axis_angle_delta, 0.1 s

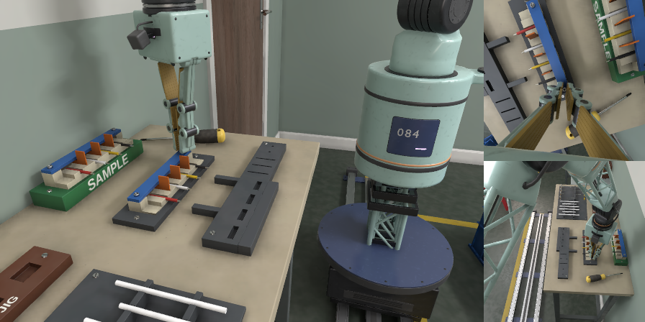R 596 -504 58, 0 0 -100, -48 -88 0, 8. Base. Camera 1170 -202 336, -85 -27 -46, -29 96 -2

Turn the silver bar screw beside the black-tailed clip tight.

position: 0.0 0.0 0.0; rotation: 0.00 0.01 1.00 0.9; gripper: 0.5
